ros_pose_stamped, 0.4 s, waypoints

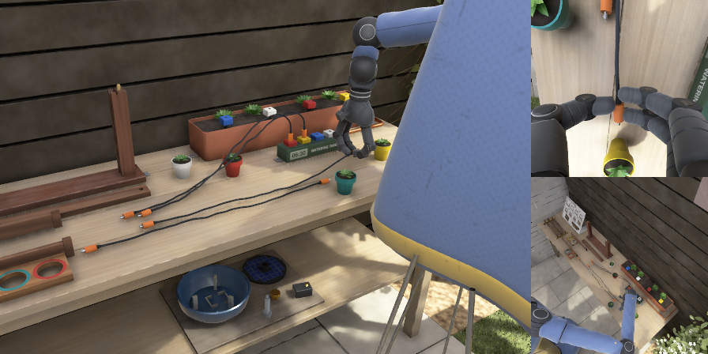R 618 -556 51, 1 0 -100, 97 -23 1, 5, tips 0 -17 157, 15 7 160, -15 15 160. Base. Camera -83 630 687, 59 -66 -47, -74 -67 2
pose: {position: {x: 0.6184, y: -0.5563, z: 0.0514}, orientation: {x: 0.785, y: 0.619, z: 0.005, w: 0.003}}
gripper: {position: 0.0050}
thumb: {thumb_x: 0.0000, thumb_y: -0.0165, thumb_z: 0.1574}
index: {index_x: 0.0152, index_y: 0.0071, index_z: 0.1603}
middle: {middle_x: -0.0152, middle_y: 0.0149, middle_z: 0.1600}
base: {forward: 0.0000, left: 0.0000, turn_left: 0.000}

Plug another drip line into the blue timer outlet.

pose: {position: {x: 0.6254, y: -0.5583, z: 0.1292}, orientation: {x: 0.809, y: 0.581, z: 0.079, w: -0.025}}
gripper: {position: 0.0000}
thumb: {thumb_x: 0.0000, thumb_y: -0.0015, thumb_z: 0.1495}
index: {index_x: 0.0152, index_y: -0.0069, index_z: 0.1523}
middle: {middle_x: -0.0152, middle_y: 0.0009, middle_z: 0.1531}
base: {forward: 0.0000, left: -0.0001, turn_left: -0.001}
